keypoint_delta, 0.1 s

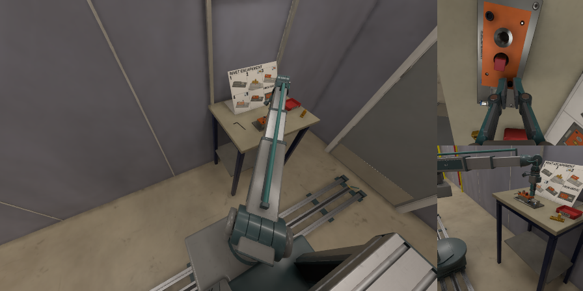R 367 643 826, 0 100 0, -61 0 79, 11. Base. Camera 1558, 0 77 64, 100 0 0

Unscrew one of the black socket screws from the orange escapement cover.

R500501500482501490518501511 B500500500
